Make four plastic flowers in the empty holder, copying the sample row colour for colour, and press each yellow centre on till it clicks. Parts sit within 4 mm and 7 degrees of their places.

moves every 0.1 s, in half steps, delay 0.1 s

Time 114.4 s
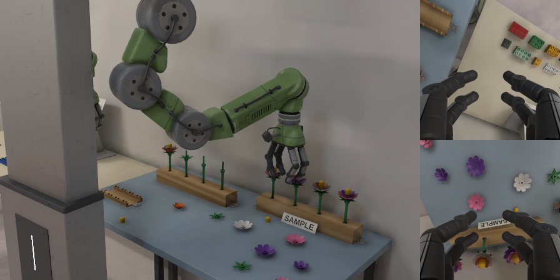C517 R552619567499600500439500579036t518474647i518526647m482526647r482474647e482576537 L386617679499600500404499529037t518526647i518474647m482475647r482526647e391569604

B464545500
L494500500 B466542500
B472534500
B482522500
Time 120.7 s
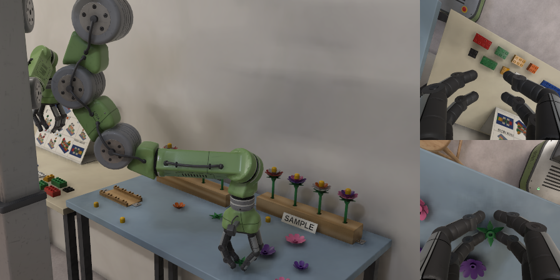C517 R520657521500600500406500534012t518486647i518514647m482516647r482484647e444587530 L353617679500600500404500528037t518526647i518474647m482475647r482526647e360571604

R479450587501496501500m500495498r500505498
R474458604501496501500r500506498
R475462608501496501500m500494498
R475464608501496501500m500493498
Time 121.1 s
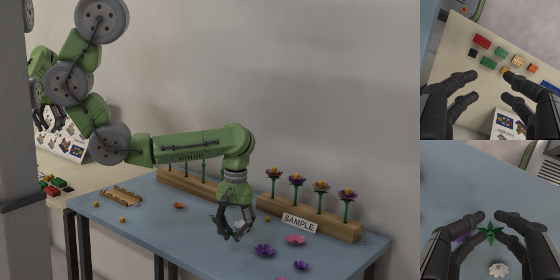C517 R516647539500600499405500532012t518486647i518514647m482516647r482484647e440585531 L353617679500600500404500528037t518526647i518474647m482475647r482526647e360571604

R475464608
R475464608501496501500m500493497r500507497
R474464610m500492497
R474462610503496500500
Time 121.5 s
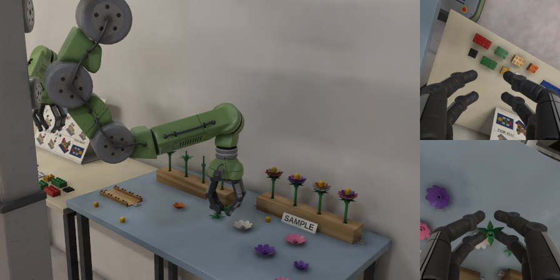C517 R511640562500600499404500529012t518486647i518514647m482516647r482484647e440584531 L353617679500600500404500528037t518526647i518474647m482475647r482526647e360571604

R475464608r500508497
R477464610501496501500m500491497
R475464608501496501500
R475462608m500490496r500509497
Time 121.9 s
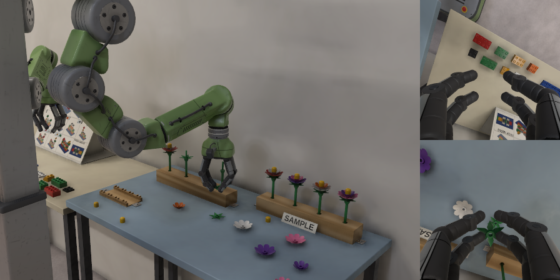C517 R506632585500600499404500527012t518486647i518514647m482516647r482484647e446582536 L353617679500600500404500528037t518526647i518474647m482475647r482526647e360571604

R475462608503498500500r500509496
R475462608501496501500
R474462607501496501500m500489496r500510496
R474462607503496500500
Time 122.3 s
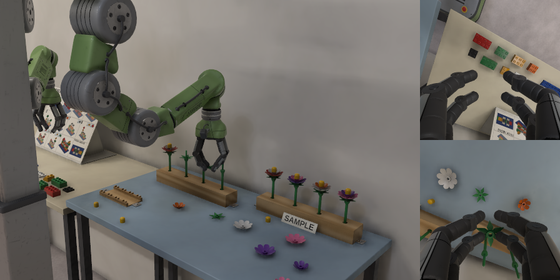C517 R500625608500600499403500525012t518486647i518514647m482516647r482484647e453579547 L353618679500600500404500528037t518526647i518474647m482475647r482526647e360571604

R475462605503496500500r500511496
R476464604m500488496
R478472597501498501500
R482498568501498501500m500488495r500512496
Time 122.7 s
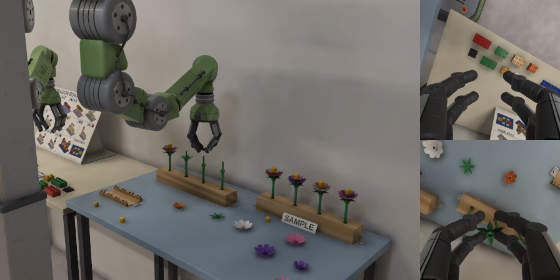C517 R495617630500600499403500523012t518486647i518514647m482516647r482484647e458573563 L353618679500600500404500528037t518526647i518474647m482475647r482526647e360571604

R491520536503498500500
R498522511503498500500m500487495r500513496
Rr500513495
Rr500514495
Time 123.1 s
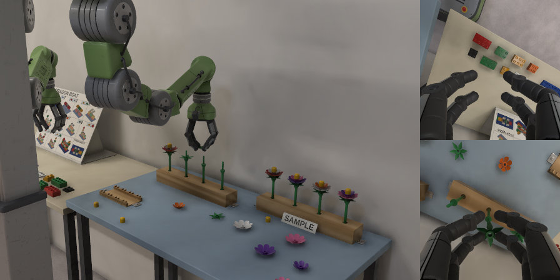C517 R493620638500600500402500521012t518486647i518514647m482515647r482484647e459572570 L353618679500600500404500528037t518526647i518474647m482475647r482526647e360571604

Rm500487495
Rr500515495
Rm500486495r500515494
hold
Rr500516494
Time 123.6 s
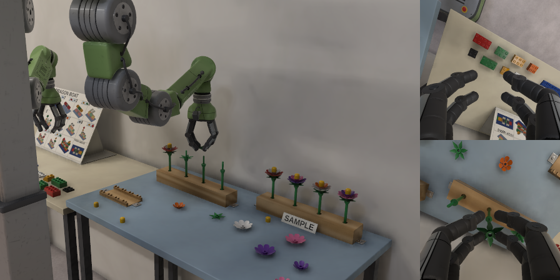C517 R494620638500600500402500521012t518486647i518514647m482515647r482484647e459572570 L353618679500600500404500528037t518526647i518474647m482475647r482526647e360571604

hold
Rm500485494r500516493
Rr500516493
hold
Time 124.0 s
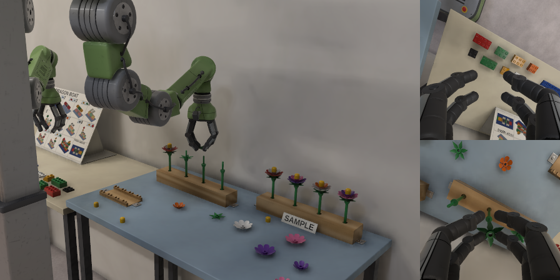C517 R494620638500600500402500521012t518486647i518514647m482516647r482484647e459572570 L353618679500600500404500528037t518526647i518474647m482475647r482526647e360571604

Rm500484494r500517493
Rm500483493
R500502497
R501520499
R504536498
R503536497m500482492r500518492
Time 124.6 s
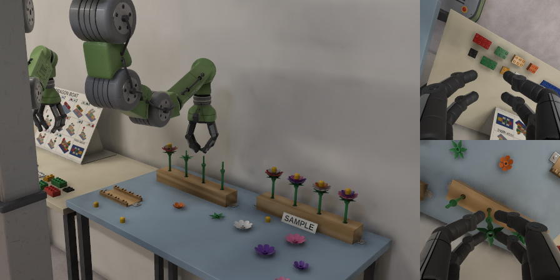C517 R494623638500600500402500521012t518486647i518514647m482516647r482485647e459573570 L353618679500600500404500528037t518526647i518474647m482475647r482526647e360571604

R501528496
R500524497
R500526497m500481492
R500528497r500519492
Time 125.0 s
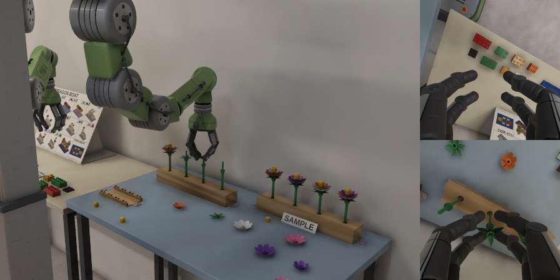C517 R494630638500600500402500521012t518486647i518514647m482516647r482485647e459576570 L353618679500600500404500528037t518526647i518474647m482475647r482526647e360571604

R500524497m500481491r500519491
R500514497m500480491
hold
Rr500520491
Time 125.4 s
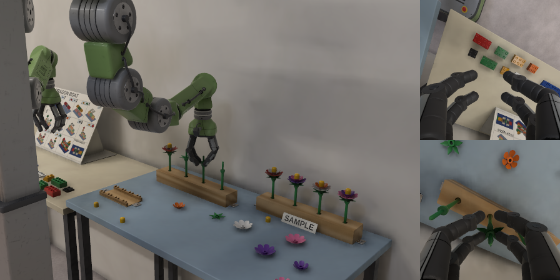C517 R494633638500600500402500521012t518486647i518514647m482516647r482484647e459577569 L353618679500600500404500528037t518526647i518474647m482475647r482526647e360571604

hold
Rm500479491
hold
Rm500479490r500521490
Rm500478490
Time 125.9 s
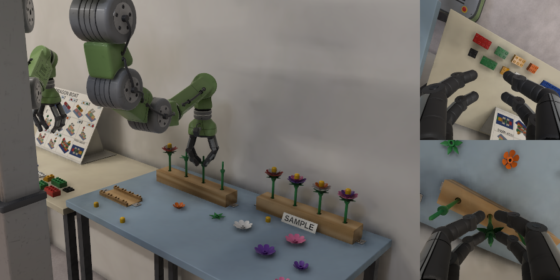C517 R494633638500600500402500521012t518486647i518514647m482516647r482484647e459577569 L353618679500600500404500528037t518526647i518474647m482475647r482526647e360571604

hold
hold
Rm500477489r500522490
hold
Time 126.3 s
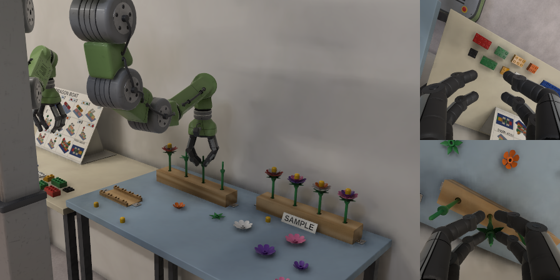C517 R494633638500600500402500521012t518486647i518514647m482516647r482484647e459577569 L353618679500600500404500528037t518526647i518474647m482475647r482526647e360571604

hold
Rt500495500i500505500m500482490r500517491
Rt500489500i500511500m500489491r500510492
Rt500489500i500511500m500492492r500507492
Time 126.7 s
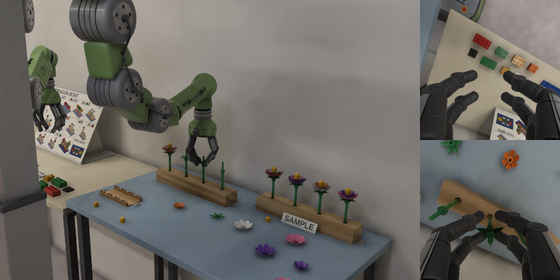C517 R494633638500600500402500521016t518484647i518516647m482516646r482484647e459577569 L353618679500600500404500528037t518526647i518474647m482475647r482526647e360571604

Ri500508500m500494494r500506494
Rm500496496r500505496
Rm500497498r500504498
Rm500499500r500502499
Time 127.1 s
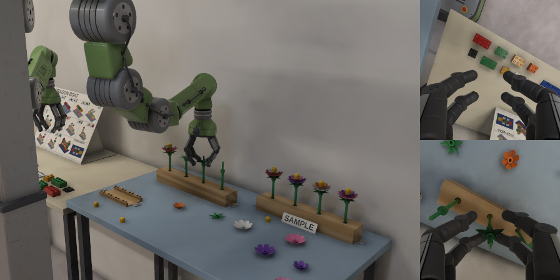C517 R494633638500600500402500521035t518474647i518525647m482516642r482483643e459577569 L353618679500600500404500528037t518526647i518474647m482475647r482526647e360571604

R500496497m500500501r500501500
R500492497m500502502r500498501
R499486499m500503502r500497502
R499470499m500505502r500495502
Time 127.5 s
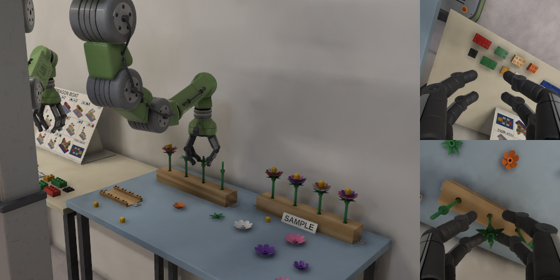C517 R494633638500600500402500521036t518474647i518526647m482518644r482482643e459577569 L353618679500600500404500528037t518526647i518474647m482475647r482526647e360571604

R500450497500502500500m500507502r500493503
R504454479500510500500m500506502r500494502
R510480446500518500500
R513510419500522500500
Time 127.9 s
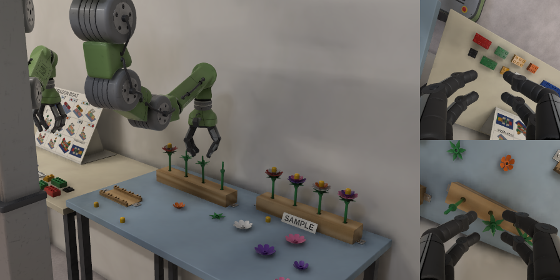C517 R495625635500600500403500526036t518474647i518526647m482525646r482476646e459575569 L353618679500600500404500528037t518526647i518474647m482475647r482526647e360571604

R517532409500524500500
R518546407499526501500
R516552408497526500500
R514550409499524499500
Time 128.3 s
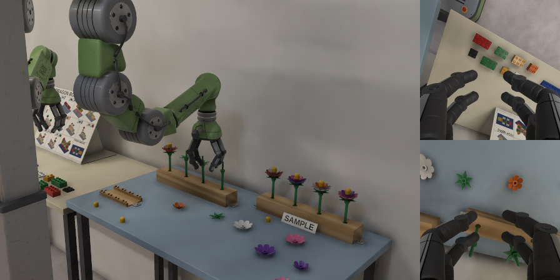C517 R498632617500600500409499542036t518474647i518526647m482525646r482475646e456581555 L353617679500600500404500528037t518526647i518474647m482475647r482526647e360571604

R514548409500524500500
R514550412500524500500
R514554417499524499500
R509554437499522499500
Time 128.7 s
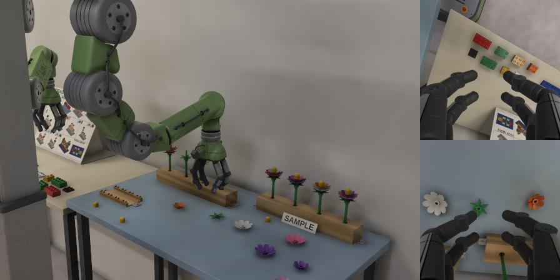C517 R502644597500600500420500559036t518474647i518526647m482525646r482475646e449588541 L353618679500600500404500528037t518526647i518474647m482475647r482526647e360571604

R505546466500516500500
R504530487500508500500
R503514497
hold
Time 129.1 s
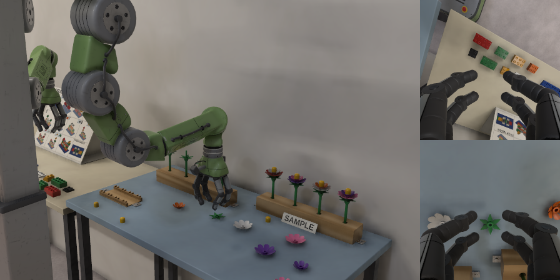C517 R503651592500600500424500565036t518474647i518526647m482525646r482475646e447589538 L353617679500600500404500528037t518526647i518474647m482475647r482526647e360571604

hold
R497498497
hold
R499502499
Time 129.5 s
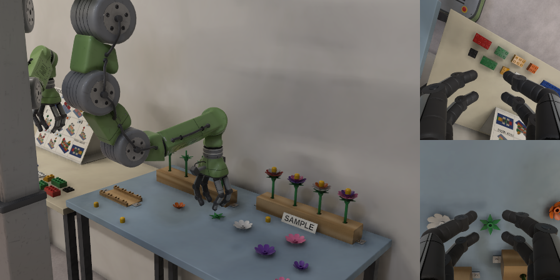C517 R503651592500600500424500565036t518474647i518526647m482525646r482475646e447589538 L353618679500600500404500528037t518526647i518474647m482475647r482526647e360571604

R503516503500502500500
R506532505
R506538505
R504534504
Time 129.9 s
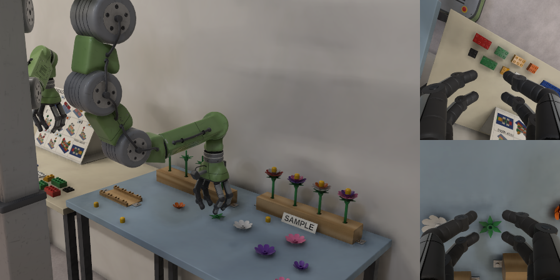C517 R503655593500600500425500566036t518474647i518526647m482525646r482475646e448590539 L353618679500600500404500528037t518526647i518474647m482475647r482526647e360571604

R501530501
R499524499
R499514499
R499504499
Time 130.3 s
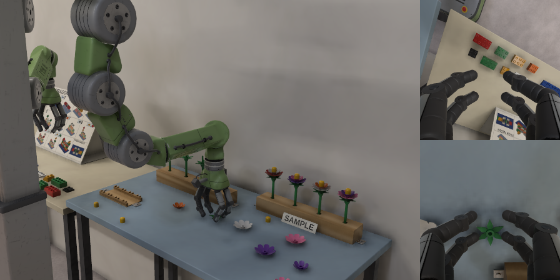C517 R504662594500600500425500566036t518474647i518526647m482525646r482475646e449591540 L353618679500600500404500528037t518526647i518474647m482475647r482526647e360571604

hold
hold
R500500497t500506500i500494500m500495500r500505500
R500502497t500512500i500489500m500489500r500510500
Rt500503499i500496499m500496499r500503499
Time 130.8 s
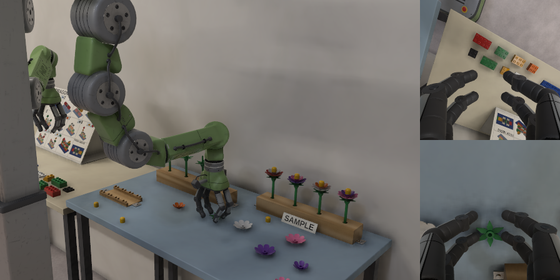C517 R504662593500600500425500566030t518477647i518523647m482523647r482477646e449591540 L353618679500600500404500528037t518526647i518474647m482475647r482526647e360571604

Rt500505498i500493498m500493498r500507498
Rt500503500i500496500m500497500r500503500
Rt500504501i500497501r500502501
Rt500503501i500498501m500503501r500497501
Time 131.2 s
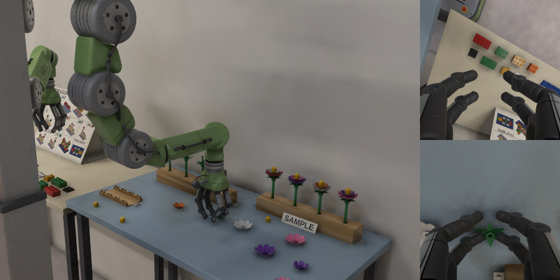C517 R504662593500600500425500566015t518485647i518516646m482517646r482483646e449591540 L353618679500600500404500528037t518526647i518474647m482475647r482526647e360571604

Rt500503499i500495499m500495499r500505499
Rt500504498i500493498m500493498r500507498
Ri500494498
R500496500m500493498
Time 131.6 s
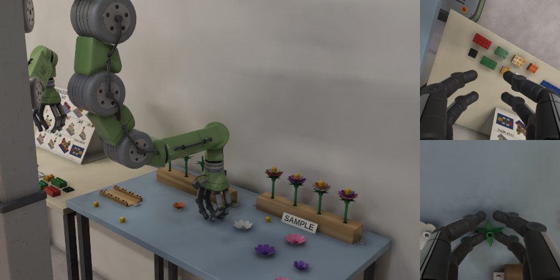C517 R504662593500600500425500566007t518488645i518511645m482516646r482483646e449591540 L353618679500600500404500528037t518526647i518474647m482475647r482526647e360571604

R500490500
R500464500500494500500
R500434503500486500500r500507498
R503410517500480500500
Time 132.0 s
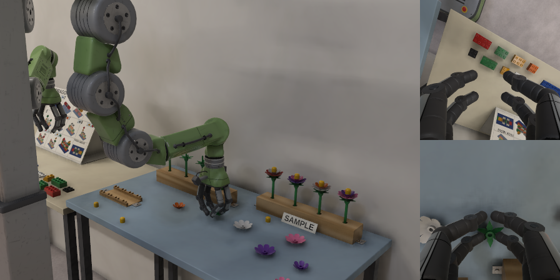C517 R504657594500600500423500564004t518489645i518509645m482516646r482483646e449590540 L353618679500600500404500528037t518526647i518474647m482475647r482526647e360571604

R507400531500474500500
R510402548500472500500
R513410562499472501500
R516414573499472501500
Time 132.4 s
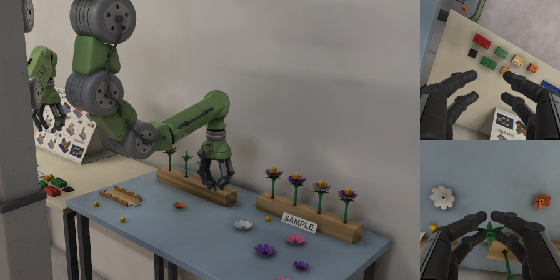C517 R505637602501600500413500549004t518489645i518509645m482516646r482483646e452586544 L353617679500600500404500528037t518526647i518474647m482475647r482526647e360571604

R516418576500472500500
R515420575500472500500
R513430570500474500500
R510464551500480500500
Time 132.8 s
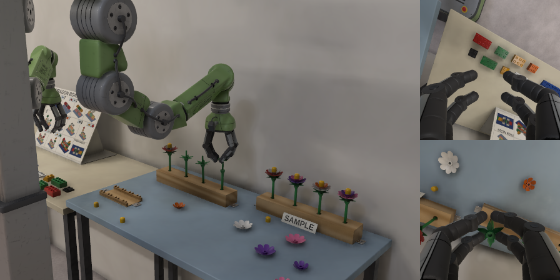C517 R509621618500600500405500530004t518489645i518509645m482516646r482483646e461577557 L353618679500600500404500528037t518526647i518474647m482475647r482526647e360571604

R505502530501486501500
R503514511501492501500
hold
hold
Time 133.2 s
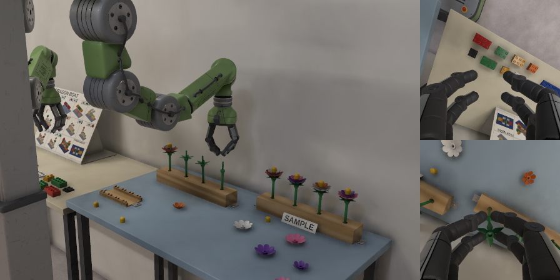C517 R510620624500600500402500521004t518489645i518509645m482516646r482483646e465573564 L353618679500600500404500528037t518526647i518474647m482475647r482526647e360571604

hold
hold
hold
hold
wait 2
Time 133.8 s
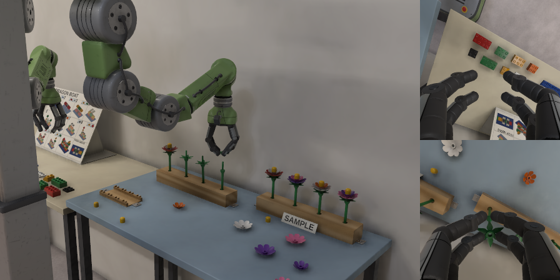C517 R510620624500600500402500521004t518489645i518509645m482516646r482483646e464574564 L353618679500600500404500528037t518526647i518474647m482475647r482526647e360571604

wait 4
R500510497
R500520497
R499524499
R499524499
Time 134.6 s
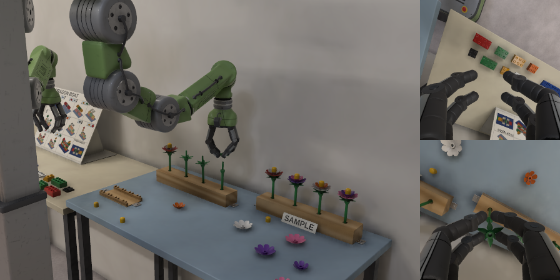C517 R510622624500600500402500521004t518489645i518509645m482516646r482483646e464574564 L353618679500600500404500528037t518526647i518474647m482475647r482526647e360571604

R499524499
R500522497
R500522497
R500526497
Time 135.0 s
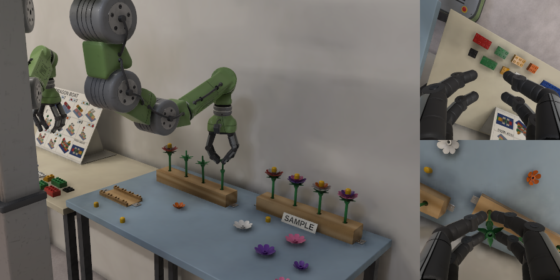C517 R510627624500600500402500521004t518489645i518509645m482516646r482483646e464576563 L353618679500600500404500528037t518526647i518474647m482475647r482526647e360571604

R500528497
R500526497
R499516499
hold
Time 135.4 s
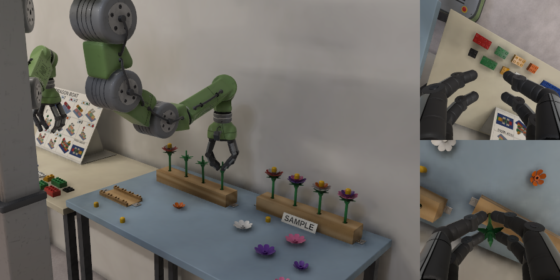C517 R510633624500600500402500521004t518489645i518509645m482516646r482483646e464578563 L353618679500600500404500528037t518526647i518474647m482475647r482526647e360571604

hold
R500498497
hold
hold
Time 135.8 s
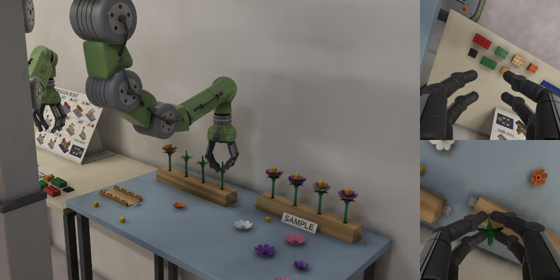C517 R510634624500600500402500521004t518489645i518509645m482516646r482483646e464578563 L353618679500600500404500528037t518526647i518474647m482475647r482526647e360571604

hold
hold
hold
hold
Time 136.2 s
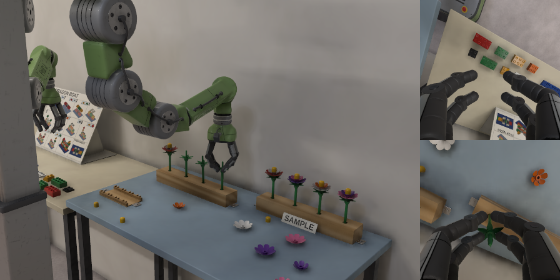C517 R510634624500600500402500521004t518489645i518509645m482516646r482483646e464578563 L353618679500600500404500528037t518526647i518474647m482475647r482526647e360571604

hold
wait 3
Rr500506498
Rt500495501i500505501m500499499r500501499
Rt500487502i500514502m500508500r500493500
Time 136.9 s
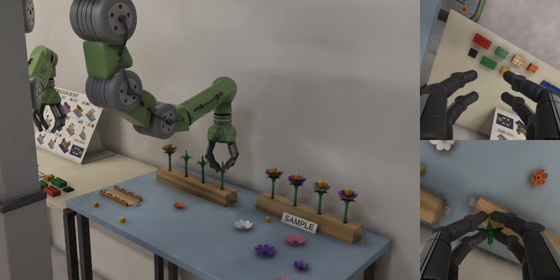C517 R510634624500600500402500521004t518489645i518509645m482516646r482483646e464578563 L353618679500600500404500528037t518526647i518474647m482475647r482526647e360571604

Rt500483501i500519502m500513500r500488500
Rt500487501i500516501m500513501r500488501
Rm500508500
Rr500497500
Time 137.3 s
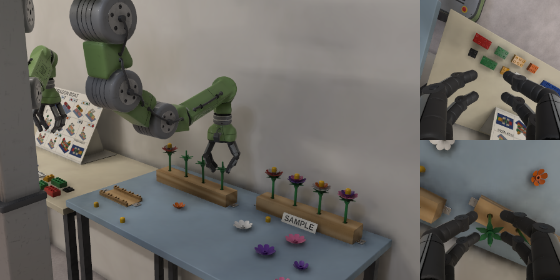C517 R510634624500600500402500521036t518473646i518525647m482526647r482474646e464578563 L353618679500600500404500528037t518526647i518474647m482475647r482526647e360571604

hold
hold
R500496497
R500494497
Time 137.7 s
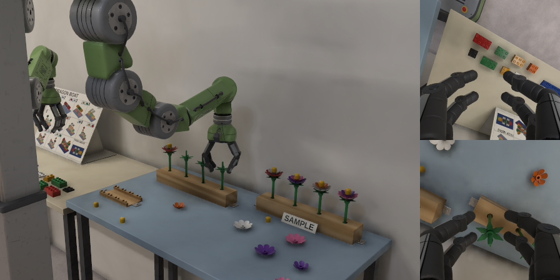C517 R510634624500600500402500521041t518471647i518529647m482529646r482471647e464578563 L353618679500600500404500528037t518526647i518474647m482475647r482526647e360571604

R500488497
R499478499500502500500
R500458497500504500500
R502446489500506500500
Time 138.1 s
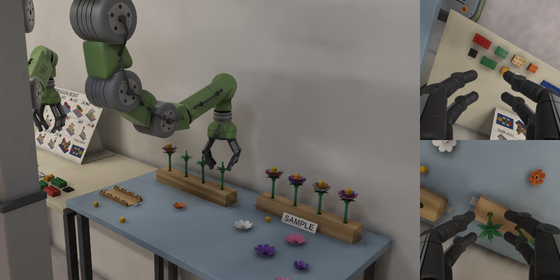C517 R510630624500600500402500522041t518471647i518529647m482529646r482471646e464578563 L353618679500600500404500528037t518526647i518474647m482475647r482526647e360571604

R513458457500514500500
R525482424500524500500
R531506406500528500500
R534522400500528500500
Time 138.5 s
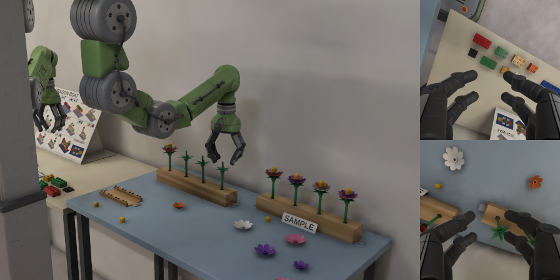C517 R514624613500600500406500534042t518471647i518529647m482529646r482471646e463577558 L353618679500600500404500528037t518526647i518474647m482475647r482526647e360571604

R534530397499528501500
R534530400499528501500
R534530403499528499500
R532530401499528499500
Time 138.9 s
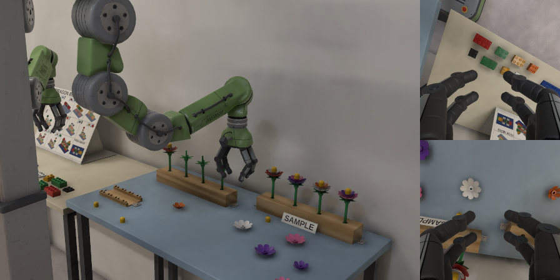C517 R521630593500600501415499552042t518471647i518529647m482529646r482471646e461581548 L353617679500600500404500528037t518526647i518474647m482475647r482526647e360571604

R532530399499526499500
R534528400499526499500
R532528401499528499500
R532528401497528500500
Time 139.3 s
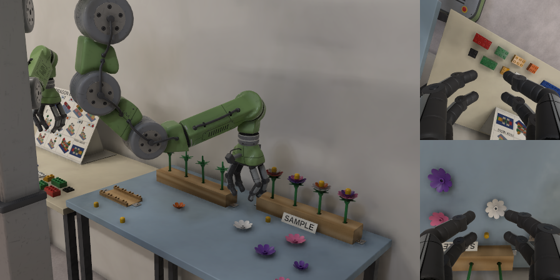C517 R528636572500600501427500568042t518471647i518529647m482529646r482471646e459584540 L353617679500600500404500528037t518526647i518474647m482475647r482526647e360571604

R534528403500528500500
R535530401500528500500
R531534406499526499500
R529538417499524499500
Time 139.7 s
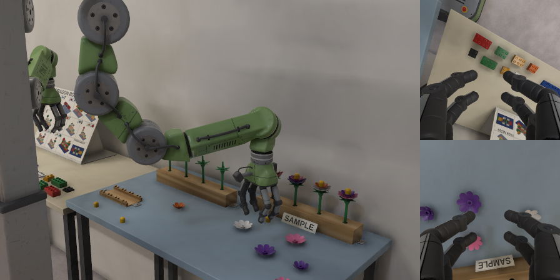C517 R535642552499600501442499582042t518471647i518529647m482529646r482471646e460586536 L353617679500600500404500528037t518526647i518474647m482475647r482526647e360571604

R517540447499520499500
R506534476499514499500
R498520493
R499506499
